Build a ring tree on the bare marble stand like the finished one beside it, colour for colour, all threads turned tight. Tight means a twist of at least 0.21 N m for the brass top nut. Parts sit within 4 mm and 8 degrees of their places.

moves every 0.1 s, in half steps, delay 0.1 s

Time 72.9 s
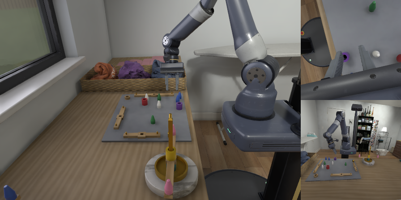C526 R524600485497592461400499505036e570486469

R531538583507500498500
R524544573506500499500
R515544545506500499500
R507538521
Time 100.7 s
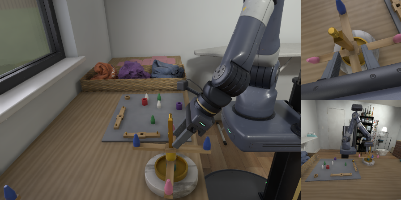C526 R516586373443582508514500599046e584480415

R514416498500504500500
R499412502500506500500
R483408505500506500500
R464410507500508500500
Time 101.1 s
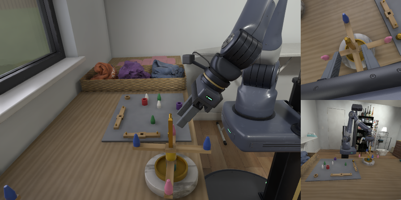C526 R516569373443582510517500599046e592476425

R449412510500508500500
R439414516500510500500
R435416525500512500500
R434424535500512500500
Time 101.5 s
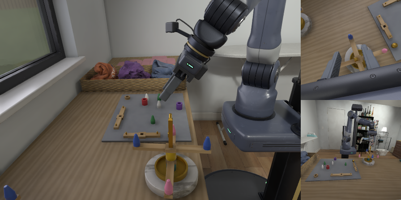C526 R502548377445582514526501597046e591476427

R436430546502512501500
R439436564502514501500
R445446576499516502500
R451458588499518502500
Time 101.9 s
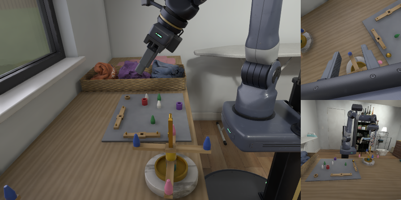C526 R490537389446582519534500594046e588476428

R459468597502518501500
R465476602502518501500
R468484608502518501500
R474492610500518500500
